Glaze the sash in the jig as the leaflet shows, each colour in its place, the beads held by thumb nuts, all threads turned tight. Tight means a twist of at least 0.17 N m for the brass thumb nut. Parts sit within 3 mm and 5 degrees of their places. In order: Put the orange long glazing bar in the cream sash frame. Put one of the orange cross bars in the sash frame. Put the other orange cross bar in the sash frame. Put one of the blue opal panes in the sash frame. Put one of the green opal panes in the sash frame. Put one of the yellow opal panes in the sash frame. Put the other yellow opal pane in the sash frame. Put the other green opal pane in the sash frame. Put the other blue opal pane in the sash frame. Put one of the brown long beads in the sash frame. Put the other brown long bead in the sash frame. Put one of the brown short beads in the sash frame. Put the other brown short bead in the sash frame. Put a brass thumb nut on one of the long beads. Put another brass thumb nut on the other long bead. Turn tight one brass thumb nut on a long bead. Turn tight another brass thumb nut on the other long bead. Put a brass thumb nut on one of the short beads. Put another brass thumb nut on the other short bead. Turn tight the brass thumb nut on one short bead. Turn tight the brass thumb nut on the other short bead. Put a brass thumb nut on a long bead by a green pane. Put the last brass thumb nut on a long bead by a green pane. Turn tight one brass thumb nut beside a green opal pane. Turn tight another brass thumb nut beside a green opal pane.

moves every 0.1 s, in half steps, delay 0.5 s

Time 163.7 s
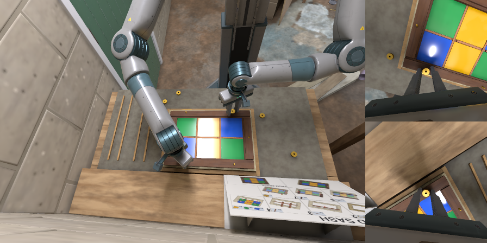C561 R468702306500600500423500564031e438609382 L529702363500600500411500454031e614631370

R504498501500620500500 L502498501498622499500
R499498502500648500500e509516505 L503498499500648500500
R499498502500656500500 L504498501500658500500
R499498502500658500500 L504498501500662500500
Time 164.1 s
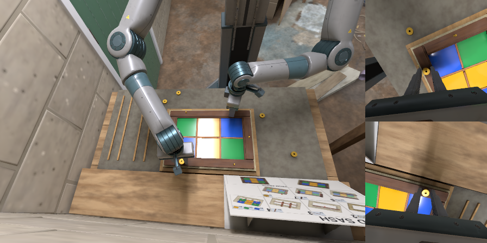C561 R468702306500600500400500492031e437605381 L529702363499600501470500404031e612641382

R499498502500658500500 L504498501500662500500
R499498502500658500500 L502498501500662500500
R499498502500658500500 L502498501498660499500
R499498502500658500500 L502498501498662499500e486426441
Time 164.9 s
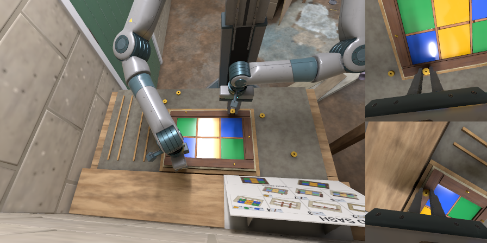C561 R469702306501600500485500599023e439610383 L529702363500600500403500524022e613626364

R501498503500658500500 L499498502500660500500
R501498503500658500500 L499498502500660500500
R501498503500658500500 L499498502500660500500
R501498503500658500500e528524504 L501498503500660500500
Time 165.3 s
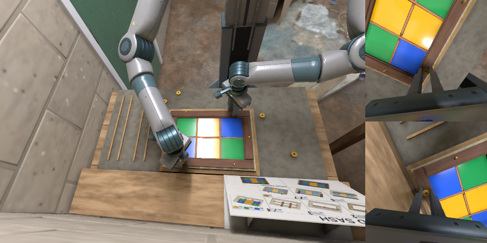C561 R469702306501600500567500574023e441615385 L529702363500600500459500591022e611614356

R501498503500658500500 L501498503500660500500
R501498503500658500500 L500498504500660500500e461438479
R501498503500658500500 L500498504500660500500
R501498503500658500500 L500498504500660500500
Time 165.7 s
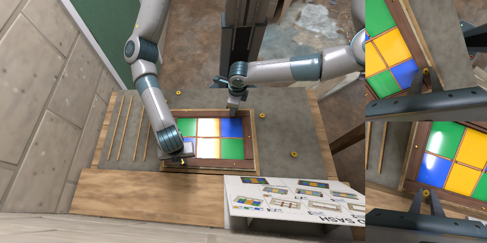C561 R468702306500600500600500495022e444619387 L529702363500600500545500589022e607604350

R501498503500658500500 L502498505500660500500
R501498503500658500500e542526501 L503498503500660500500
R502498501500658500500 L503498503500660500500
R502498501500656500500 L503498503501660498500
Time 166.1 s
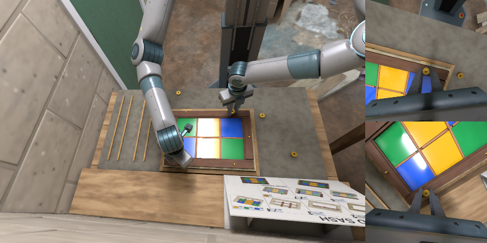C561 R468702306500600500559500420022e448624389 L529702363500600500598500520022e601594346

R504496501499656502500 L503498503500660500500
R502496501499642502500e546518498 L503498503500646500500e457456501
R503496499499600502500 L503498503500600500500
L504498501498554499500
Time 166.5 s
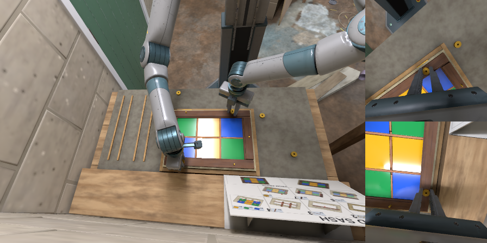C561 R468702306501600500475500403022e454629391 L529702363499600500577500436022e595585343

hold
hold
hold
R501496498498450499510 L504498501500450500510e539542500
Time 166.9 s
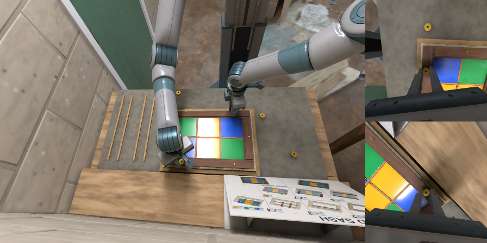C561 R468702307500600500411501454022e461634392 L528702363499600500501500400022e588577343

R501496498498400499509 L504498501500398500509
R502498501500360500500 L504498501500358500500
R504498501500348500500 L504498501498344499500
R503498503500344500500e458466486 L504498501500340500500
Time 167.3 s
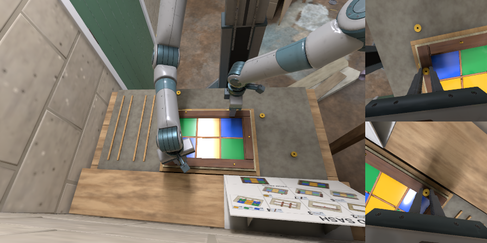C561 R468702307500600501405501468021e463634392 L528702363500600500486500401022e586575343

R500496504500344500500 L501498503500340500500
R501496503501342498500 L502498501500340500500
R501498503501342498500 L502500501500340500500
R502498501501342498500 L502500501500340500500
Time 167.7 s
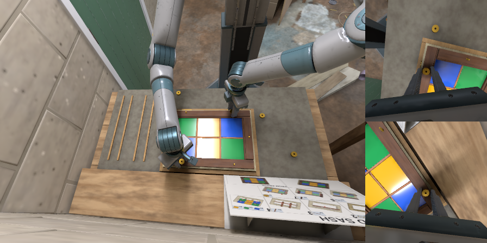C561 R468702306500600500434500425030e459632391 L529702363500600500538500408031e592582343

R503498503500342500500 L502500501498340499500
R501496503500344500500e473466481 L502498501498340499500
R503496503500344500500 L504498501498340499500
R501496503500344500500 L504498501497340501500
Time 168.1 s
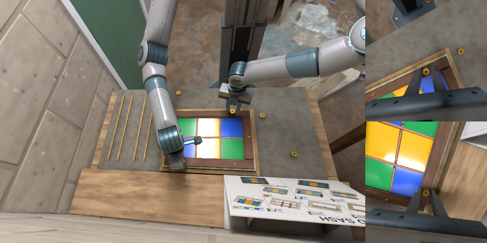C561 R468702306500600500516500401030e452628390 L529702363500600500596500472031e599590345

R503496503501342498500 L503498503499340502500
R501496503500342500500 L501500503499340502500
R501498503500344500500 L501500503500342500500e520558538
R501498503500352500500 L501500503498350499500e512546530
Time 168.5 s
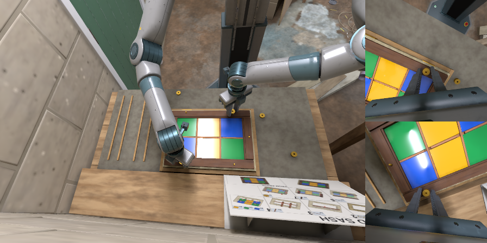C561 R468702306500600500581500441030e447623388 L529702363500600500588499548031e605600348

R501498503500362500500 L502498501498360499500
R501498503500364500500 L502498501498362499500
R502496501500358500500 L502498501500356500500
R504496501500350500500 L503500503500348500500
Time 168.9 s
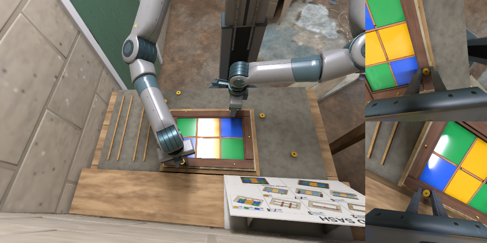C561 R468702306500600500594500535030e443618387 L529702363500600501506500600031e610611353

R503496503500346500500e494470481 L503500503498344499500
R501496503500344500500 L503500503498342499500
R501496503500342500500 L502498501498340499500
R501496503500344500500 L502498501498342499500
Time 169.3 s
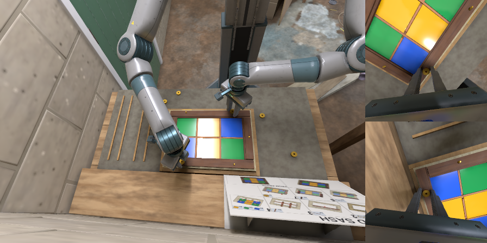C561 R468702306500600500540500592030e441614385 L529702363500600500432500573031e612619358

R501498503500346500500 L502498501498344499500
R501498503500348500500 L501500503498346499500
R501498503500348500500 L503500503498348499500
R502496501500384500500 L504500501498382499500
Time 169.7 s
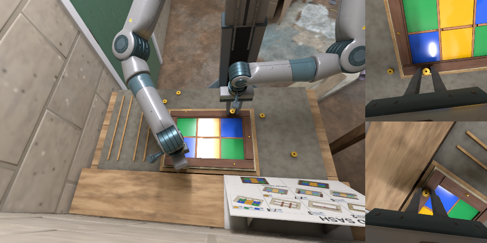C561 R468702306500600500457500590030e439610383 L529702363500600501400500495031e614629367

R502496501500470500500 L504498501500470500500
R504498501500558500470 L502498501500560500470
R504498501500618500500e510512502 L503498499498620499500
R499498502500644500500 L504500501500644500500
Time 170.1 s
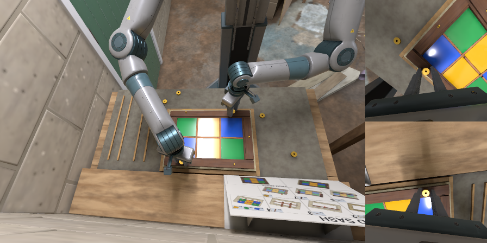C561 R468702306500600500403500525030e438606381 L529702363500600500441500420031e612639379

R499498502500652500500 L504500501500654500500
R499498502500654500500 L504500501500658500500
R501498503500656500500 L504500501500660500500
R501498503500658500500 L502500501500662500500
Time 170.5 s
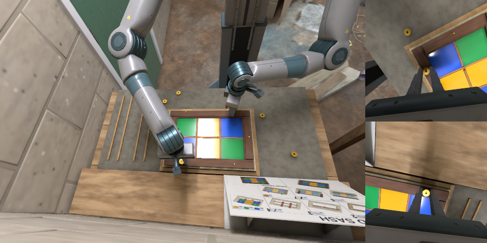C561 R469702306500600500401500511023e438606380 L529702363500600500453500412023e611643384

R501498503500658500500 L502500501500662500500
R499498502500658500500e516520504 L502500501500662500500
R499498502500658500500 L502500501499662502500
R501498503500658500500 L502500501499662502500
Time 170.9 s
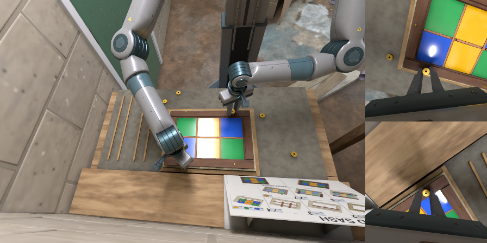C561 R469702306500600500442500581023e439608382 L529702363500600500403500477023e613634372

R501498503500658500500 L502500501499662502500
R501498503502658501500 L501500503500662500500
R501498503502658501500 L501500503500662500500
R499498502500658500500 L501500503500662500500e470430461
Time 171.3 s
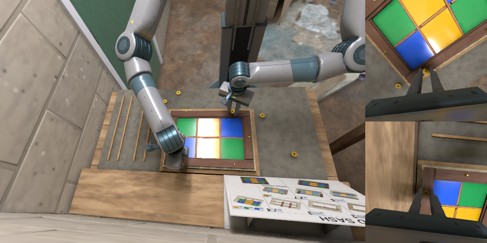C561 R469702306501600500526500596023e440612384 L529702363500600500421500562023e613623362

R501498503500658500500e524524505 L501500503500660500500
R501498503500658500500 L501500503500660500500
R501498503500658500500 L501500503500660500500
R501498503500658500500 L501500503500660500500
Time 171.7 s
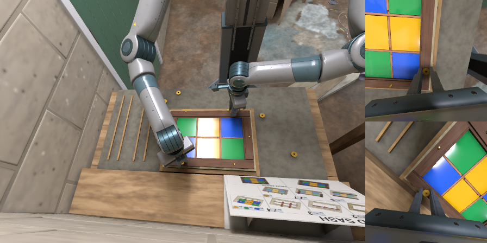C561 R469702306500600500591500541023e442616386 L529702363500600500500500600023e610612354

R501498503500658500500 L501500503500660500500
R501498503500658500500 L501498503500660500500
R501498503500658500500e537526503 L503500503500660500500
R501498503500658500500 L503498503500660500500
